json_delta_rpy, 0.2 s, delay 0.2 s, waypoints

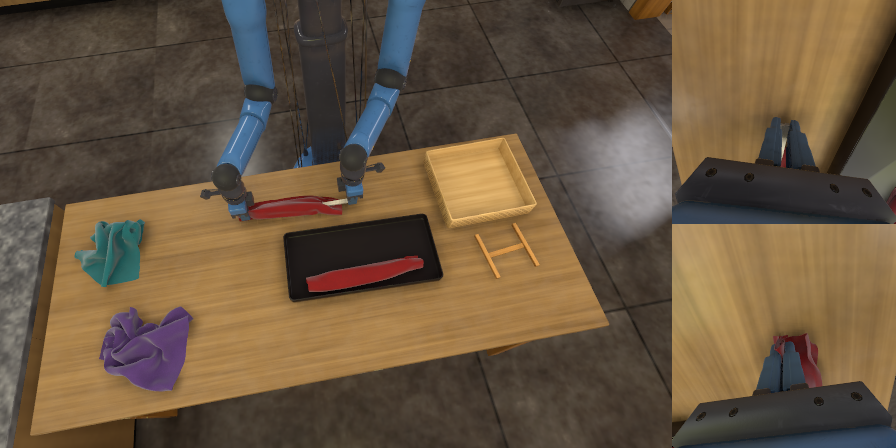R 402 -351 18, 0 0 -100, -100 2 0, 7. L 412 0 25, 0 0 -100, 100 -2 0, 13. Base. Camera 1028 -145 1121, -44 6 -90, 18 98 -2

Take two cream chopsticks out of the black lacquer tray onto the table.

{"right": {"position": {"x": 0.1, "y": -0.1, "z": -2.4}, "rotation": {"roll": 0.2, "pitch": 0.0, "yaw": 0.0}, "grip": 0.08}, "left": {"position": {"x": 1.0, "y": 20.4, "z": -0.1}, "rotation": {"roll": -0.1, "pitch": 0.0, "yaw": 0.7}, "grip": 0.09}, "base": {"forward": 0.0, "left": 0.2, "turn_left": 0.0}}
